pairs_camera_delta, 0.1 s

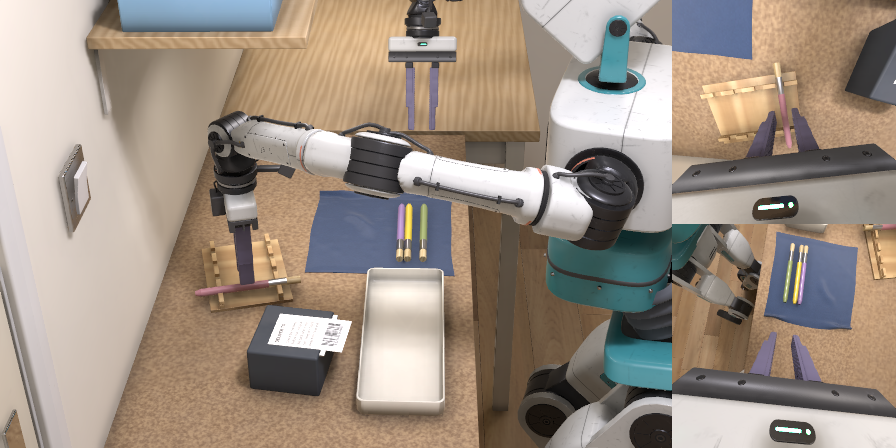R 166 -194 2166, 0 99 13, -100 -1 8, 28. L -152 78 1887, 4 84 54, 18 52 -83, 30. Base. Camera 1133, -4 -84 -54

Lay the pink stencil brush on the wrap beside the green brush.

R: position x=+0 y=+0 z=+0 | L: position x=+1 y=+22 z=+13 rotation rx=+0.0 ry=-0.1 rz=+0.1 grip=-22 | base forward=+0 left=+0 turn_left=+0.0
